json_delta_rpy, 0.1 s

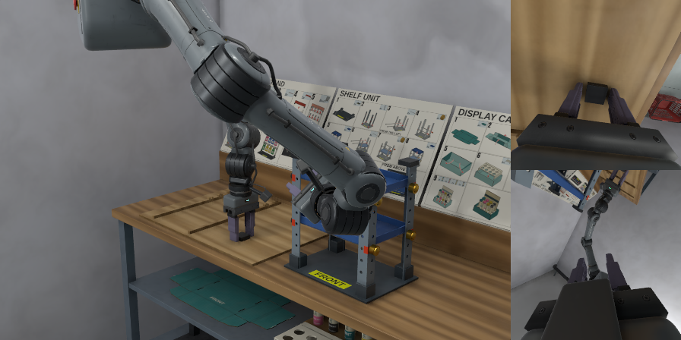R 312 -283 340, -2 100 0, -74 -1 -68, 38. L 322 242 22, 0 -1 -100, -89 -45 0, 48. Base. Camera -137 -1520 754, 26 92 -28, 96 -28 -1

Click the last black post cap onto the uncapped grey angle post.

{"left": {"position": {"x": 0.1, "y": 0.3, "z": -0.1}, "grip": 0.09}}
